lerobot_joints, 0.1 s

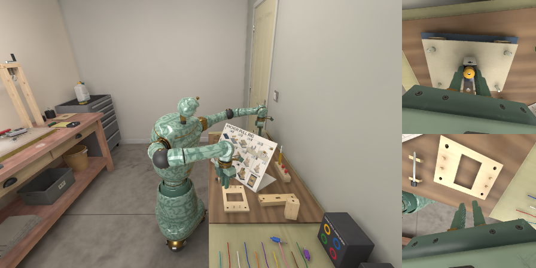R joints 134 39 -107 88 -107 111 -56, 586 -231 132, 0 0 -100, 91 -41 0, 17. L joints 112 75 -80 77 -139 130 149, 517 557 85, 0 0 -100, 24 -97 0, 26. Torso joints 161. Base. Camera 929 -913 765, -52 75 -41, 83 55 -5
{"right_j1.pos": 133.8, "right_j2.pos": 39.3, "right_j3.pos": -106.6, "right_j4.pos": 87.8, "right_j5.pos": -106.6, "right_j6.pos": 111.5, "right_j7.pos": -56.3, "right_grip.pos": 15, "left_j1.pos": 111.5, "left_j2.pos": 75.3, "left_j3.pos": -80.3, "left_j4.pos": 77.1, "left_j5.pos": -138.9, "left_j6.pos": 129.8, "left_j7.pos": 148.6, "left_grip.pos": 24, "t1.pos": 161.3, "forward.pos": 0.0, "left.pos": 0.0, "turn_left.pos": 0.0}

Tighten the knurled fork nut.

{"right_j1.pos": 133.8, "right_j2.pos": 39.3, "right_j3.pos": -106.6, "right_j4.pos": 87.8, "right_j5.pos": -106.6, "right_j6.pos": 111.5, "right_j7.pos": -56.3, "right_grip.pos": 15, "left_j1.pos": 111.5, "left_j2.pos": 75.2, "left_j3.pos": -80.3, "left_j4.pos": 77.0, "left_j5.pos": -138.8, "left_j6.pos": 129.7, "left_j7.pos": 148.4, "left_grip.pos": 24, "t1.pos": 161.4, "forward.pos": -0.1, "left.pos": 0.1, "turn_left.pos": 0.0}
